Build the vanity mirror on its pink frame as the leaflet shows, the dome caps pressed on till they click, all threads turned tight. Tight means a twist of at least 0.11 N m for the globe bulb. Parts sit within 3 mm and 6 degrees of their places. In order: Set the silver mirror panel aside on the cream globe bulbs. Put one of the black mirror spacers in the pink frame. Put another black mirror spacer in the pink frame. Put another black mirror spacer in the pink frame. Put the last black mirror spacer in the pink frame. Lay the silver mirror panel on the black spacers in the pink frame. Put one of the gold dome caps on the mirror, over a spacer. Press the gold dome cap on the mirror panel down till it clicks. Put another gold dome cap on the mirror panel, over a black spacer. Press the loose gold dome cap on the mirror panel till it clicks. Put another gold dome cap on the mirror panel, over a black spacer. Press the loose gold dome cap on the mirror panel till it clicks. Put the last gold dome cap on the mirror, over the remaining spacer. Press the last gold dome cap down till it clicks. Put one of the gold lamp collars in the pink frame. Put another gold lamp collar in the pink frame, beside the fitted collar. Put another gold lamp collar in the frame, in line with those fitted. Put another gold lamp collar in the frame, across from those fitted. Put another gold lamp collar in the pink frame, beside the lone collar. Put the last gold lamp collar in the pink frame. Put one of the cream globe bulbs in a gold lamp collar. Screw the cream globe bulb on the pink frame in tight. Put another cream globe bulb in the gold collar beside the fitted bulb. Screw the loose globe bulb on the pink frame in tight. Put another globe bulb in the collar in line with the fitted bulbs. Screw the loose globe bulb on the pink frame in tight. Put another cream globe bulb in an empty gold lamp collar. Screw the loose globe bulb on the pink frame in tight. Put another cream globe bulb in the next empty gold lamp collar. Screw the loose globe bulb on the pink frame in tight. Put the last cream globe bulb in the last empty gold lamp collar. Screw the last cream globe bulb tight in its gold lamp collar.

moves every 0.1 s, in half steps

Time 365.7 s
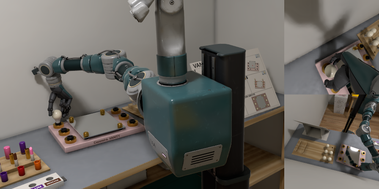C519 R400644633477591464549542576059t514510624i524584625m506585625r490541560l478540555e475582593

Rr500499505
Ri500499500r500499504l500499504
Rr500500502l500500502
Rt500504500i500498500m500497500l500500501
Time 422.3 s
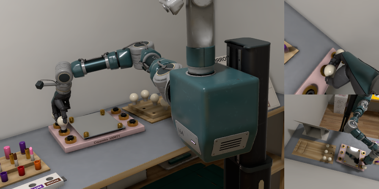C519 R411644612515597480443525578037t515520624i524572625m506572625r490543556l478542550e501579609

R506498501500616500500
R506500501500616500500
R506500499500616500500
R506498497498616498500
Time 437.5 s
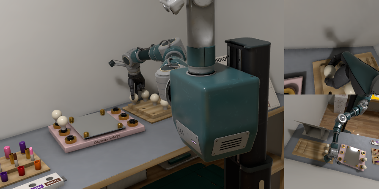C519 R484650691498597476512525596040t515517625i524570626m506573626r490540566l479539559e531578612

Rt501515498i499495499m500494498r500500497l500500497
Rt501512498i499495499l501500497
R498496496t501512498i499494499m500494498r500500497
R498484496r500500497l501501498
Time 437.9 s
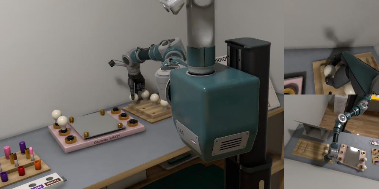C519 R484649691498597475512525596037t515519625i524571626m506572625r490540563l479539557e531578612

R499468494m500493498l500500498
R499450490500496500500t501512498i499493498r500500497l500500498
R492440483500486500500r500500497l500500498
R476446459500460500500t501513497l500501498
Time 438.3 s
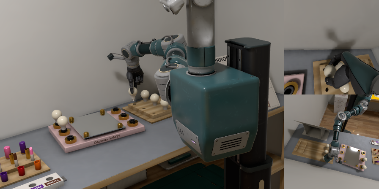C519 R483640689499597476505524597037t515519625i524570625m506572625r490540559l479540554e533575612

R456460433500434500500r500501498l500501498
R444474414500414500500t501514498r500501498l500501498
R439482406500406502500t501515498i499493499m500492498
R437490401500404502500t501516498i499492499r499501499l500501499
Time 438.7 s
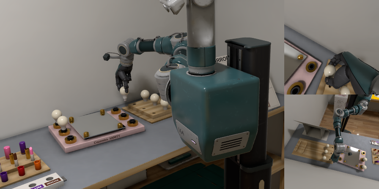C519 R472635672513597480450524583037t515519624i524570625m506572625r490541557l478541552e542573610

R437492401498404502500t501516497
R437494401498402500500i499492498r499502499
R437496401500402500500
R437498399500402500500
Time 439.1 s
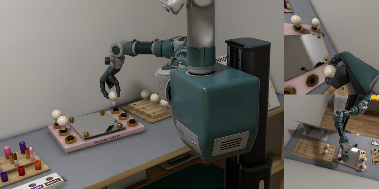C519 R462634656523597490412525540037t515519625i524570626m507572625r490542556l478542551e544577610

R439498400498402500500
R441498402498402500500
R441498402500404500500
R441498402500404500500
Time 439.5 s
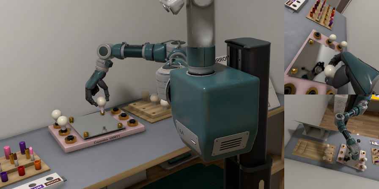C519 R449634634524597509409526468037t515519625i524570625m507572625r490542556l478542551e536580612

R443498402500402500500
R443500402498402500500
R445500402498402500500
R445500404500404500500
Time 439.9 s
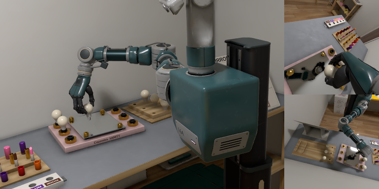C519 R438634618515597520443526422037t515519625i524570625m507572625r490542556l478542551e521582612

R447498406500404500500
R450498411500408500500
R454500417498416500500
R461500430500428500500
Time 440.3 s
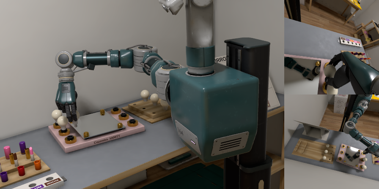C519 R427634600500597525502525403037t515519625i524570625m507572625r490542556l478542551e504583610

R469502443500442500500
R483510464500464500500
R494520483500484500500
R500516498500496500500
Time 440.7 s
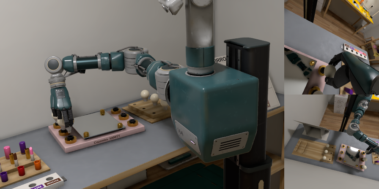C519 R422636592493597524530525408037t515519625i524570625m507572625r490542556l478542551e495583607

hold
R504498498
hold
hold
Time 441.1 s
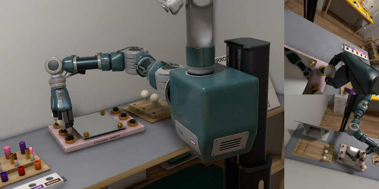C519 R422637592493597524530525408037t515519625i524570625m507572625r490542556l478542551e495583607

hold
hold
R504498500
hold
R504498500
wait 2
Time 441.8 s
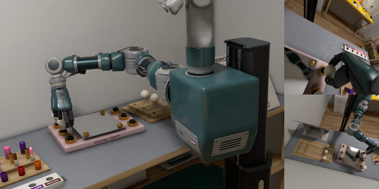C519 R422637592493597524530525408037t515519625i524570625m507572625r490542556l478542551e495583607

R502508496
R503516494
R502522496
R502522498
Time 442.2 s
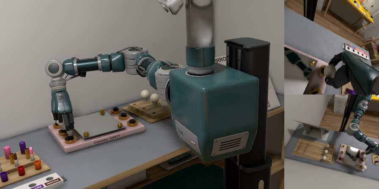C519 R422640592493597524530525408037t515519625i524570625m507572625r490542556l478542551e495583607

R502516498
R502508498
R502502498t499516497m499492498
hold
hold
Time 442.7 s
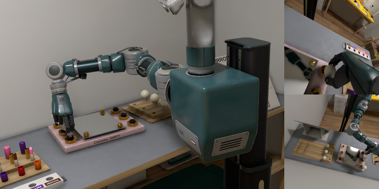C519 R423642592493597524530525408037t515519624i524570625m506571625r490542556l478542551e495583607

R500502498500522500500t500520495i499490498m500490497
R500502498500548500500t500522495
R498502498500582500500e535500513
R498502500500606500500t501522495
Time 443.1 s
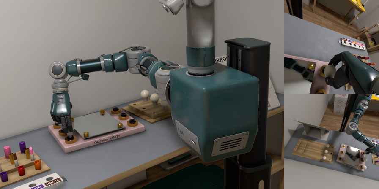C519 R423642592498597525510525404036t514519624i524570625m506571625r490542556l478542551e498583609

R498502500500620500500e553500515
R498502502500624500500
R500502502500624502500
R500502502500620502500e543492508
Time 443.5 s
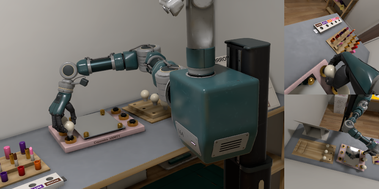C519 R422642592519597517429526434036t513519624i524569625m506571625r490542556l478542551e509582611

R502502502500618500500
R502504502500616500500t504521495m500489497
R504504502502614500500e508492501
R506502503502612500500
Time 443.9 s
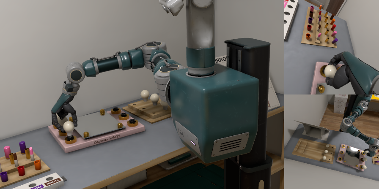C519 R422642592525597501403525496036t513519624i524570625m506572625r490542556l478542551e513580612

R506502501500616500500
R506504501500620500500
R508504499500624500500
R508502499500624498500
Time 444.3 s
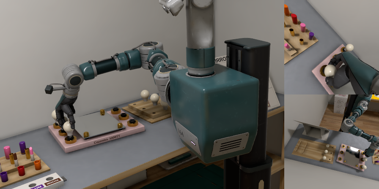C519 R422642592515597481438525574036t514520624i524570626m506572626r490542556l478542551e509580611

R508504497500624498500
R508504497500624498500t504520495i498489497
R507502495500624498500
R507502495500624498500
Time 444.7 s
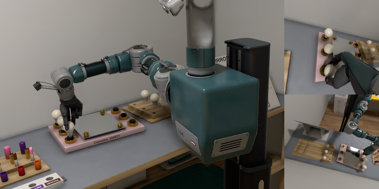C519 R422643593496597476515525596036t516520624i524571625m506572626r490542556l478542551e499582609

R505502492500616500500
R505502492500600500500
R503502494500570500500t501520496
R502502496500536498500
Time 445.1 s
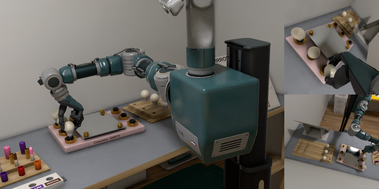C519 R423643593482597484569525568036t517520624i524571625m506572626r490542556l478542551e491584606

hold
R500502496
hold
Rt501516497i499491498m499491497
R500500498t500505499i500497499m500497499
R500498500t500499500i500501500m500501500
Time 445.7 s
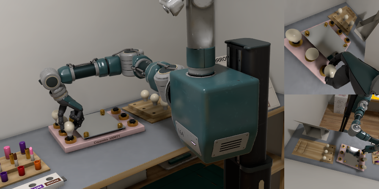C519 R423643593481597485576524561037t516520624i524571625m506572625r490542556l478542551e491584606

R500498500500498500500t500499500i500501500
R500498500500494502500t500498500i500502500m500502500
R502498500500482502500t500498500i500502500m500502500
R502498500500466500500t500495500i500506500m500506500r500499501l500499501
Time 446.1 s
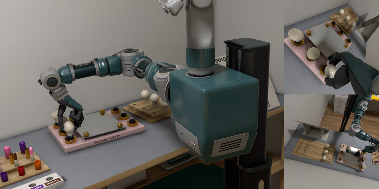C519 R422643593481597485574524563041t516518624i524573625m506575626r490542556l478542551e491584606

R500498500500434500500t500492500i500510500m500510499r501497503l500499504
R498498500500404500500t500494500m500507500r500498506l500499503
R500498502500386500500l501499505
R500498500500384500500r500500503l501499504
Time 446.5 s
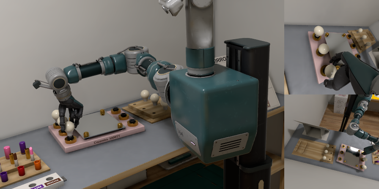C519 R422643593494597476523525594058t515510624i524583625m506584626r490540561l478540555e497582608

R498498498500384500500i499500500r500500502l501499504
R496498498500384500500r500500502e551486513
R498498496500382500500r500500502
R498498496500382502500r500500502l500500501
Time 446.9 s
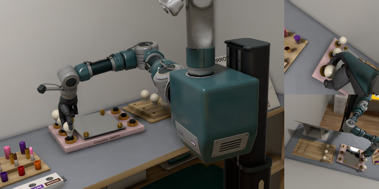C519 R422643593512597478456525586058t516510624i523583625m506583626r490540564l479539559e507579611

R500498496500384502500r500500502
R501498494500384500500e530500505
R501500494500386500500
R501500494498388500500
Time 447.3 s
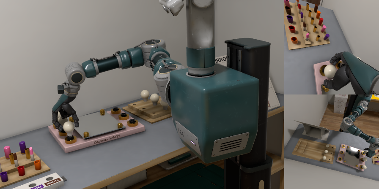C519 R422642592525597496405525518058t516510624i523583625m506583626r490540566l479539560e513578612

R502500496500388500500
R503498494500388500500
R503498494500386500500
R505498494500384500500
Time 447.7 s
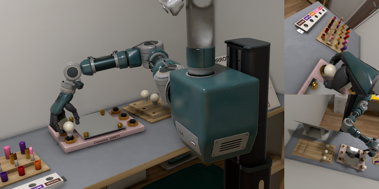C519 R422643592522597514420526446058t516510624i523583625m506583626r490540566l479539560e510579611

R507498495500384502500
R507498495500382500500
R506500497500382500500
R506500499500382500500
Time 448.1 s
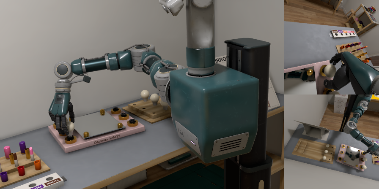C519 R422642592507597525475526407058t516510624i523583625m506583626r490540566l479539560e501582609

R506500501500384500500
R506498501500384500500
R506498501500382498500
R506498501500384500500
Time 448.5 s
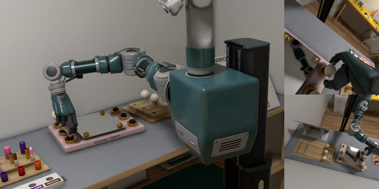C519 R422642593485597520559525423058t516510624i523583625m506583626r490540566l479539560e492584606

R506500503502396500500
R506498503502414500500
R504498500500444498500
hold
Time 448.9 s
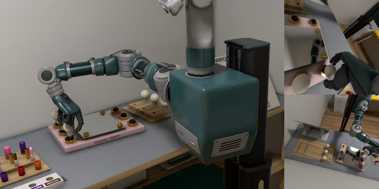C519 R423642593477597508592524471058t516510624i523583625m506583626r490540566l479539560e488585605

hold
hold
Rt499502500i500498500m500498500
Rt499506500i500495500m500495500
hold
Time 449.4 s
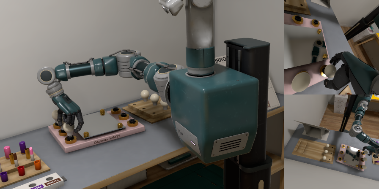C519 R422643593477597508593524472054t515512624i523581625m506582626r490540566l479539560e488585605

Rt500505500i500495500m500494499
Rt500504500i500495500m500494499
Rt500504500i500495500m500495500
Rt500504500i500495500m500496500
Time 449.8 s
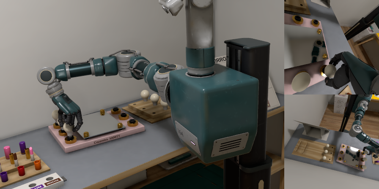C519 R422643593477597508593524472043t515517624i523576625m506575625r490540566l479539560e488585604

Rt500504500i500495500m500496500
Rt500504500i500501500m500499500
Rt501505499i500497499m500498499
Rt501512498i499493499m500494498r500500498l500500498
Rt502519496i499489498m500490497r500500497l501500497
hold
R502498498500518502500t502519495i499488497m500489497r500500497l501501497
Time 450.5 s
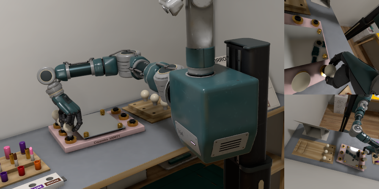C519 R422643593477597508593524472036t515521624i524573625m506572625r490540563l479539557e488585605

R500500498502542502500r500500497
R500500496502574500500i499489498l500500498
R498498496500602500500t502519496r500500497l500500498
R498498496500618502500
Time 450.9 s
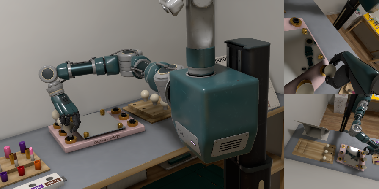C519 R422643593481597516577525441036t515521624i524573625m506572625r490540561l479540555e490584605

R498500498500624502500r500501497l500501498
R496500498500624502500
R496500500500624500500
R496500500500624502500m499490497r500501499l500501498
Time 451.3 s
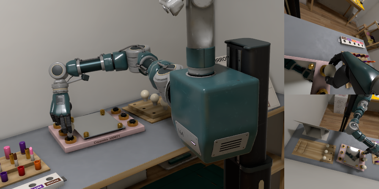C519 R422643592502597526496526403036t516521624i524573625m507572625r490541558l478541552e499581609

R498500502500624502500
R498500502500620502500e553504513
R498500502500618500500r499501499
R498500502500616502500
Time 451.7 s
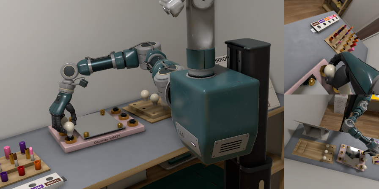C519 R422643592519597518431526432036t516521624i524572625m506571625r490541557l478542551e509580611

R500500504500614500500e530488505
R502500504500614500500
R502500504500614500500
R502500502502614500500
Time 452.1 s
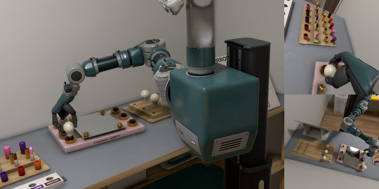C519 R422643592525597497404526511036t516521624i524572625m506571625r490542556l478542551e513577612

R504500502502614500500
R504500502502618500500e474510497
R504500502500620500500
R506500503500624500500t500520495m500492498r500501499
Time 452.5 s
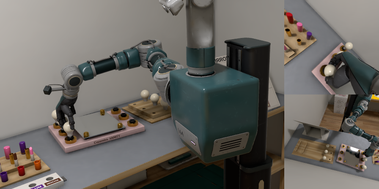C519 R422643592515597480442525577036t516520624i524572625m506571625r490542556l478542551e508578611

R506500501500624500500
R506500501502624500500
R506500499502624500500
R506500499500620500500
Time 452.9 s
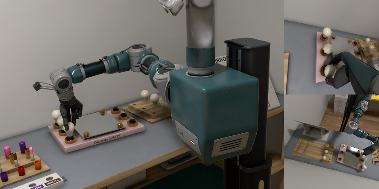C519 R422643593497597476510524596036t514520624i524572625m506571625r490543556l478542551e498581608

R506500497500604500500
R504498496500580500500t504521495m500491497
R504498496498544500500
R502498498498516500500
